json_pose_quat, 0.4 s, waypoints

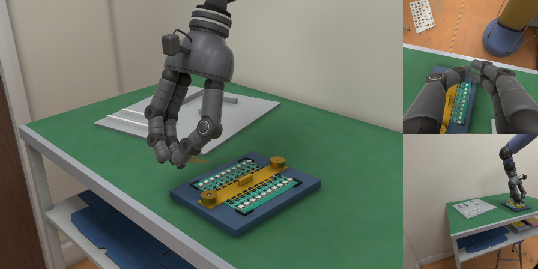R 660 -238 874, -45 -16 -88, -33 94 -1, 0, tips 0 -11 177, 15 10 178, -15 11 178. Camera 389 -819 1189, 43 80 -41, 87 -50 -5
{"arm": {"position": [0.660, -0.238, 0.874], "rotation": [0.243, 0.161, -0.955, 0.045], "gripper": 0.000, "thumb": [0.000, -0.011, 0.177], "index": [0.015, 0.010, 0.178], "middle": [-0.015, 0.011, 0.178]}}

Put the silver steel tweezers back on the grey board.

{"arm": {"position": [0.707, -0.180, 0.873], "rotation": [0.169, 0.385, -0.904, 0.073], "thumb": [0.000, -0.006, 0.175], "index": [0.015, 0.005, 0.176], "middle": [-0.015, 0.007, 0.177]}}
